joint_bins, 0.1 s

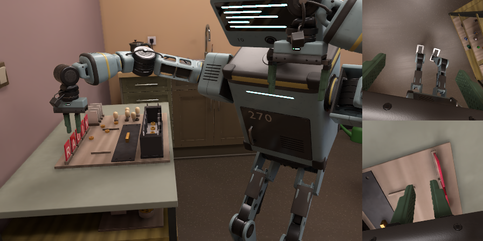R joints -35 130 46 48 116 -84 -49, 583 -578 144, 1 -3 -100, 63 -78 3, 24. L joints 146 35 -73 103 122 -115 78, 401 161 353, 0 0 -100, 0 -100 0, 110. Torso joints 387. Base. Camera 1127 391 546, -73 -60 -34, -63 78 -3

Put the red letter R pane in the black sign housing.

115 135 132 105 133 127 111 57 128 128 128 128 128 128 128 255 128 128 128 128
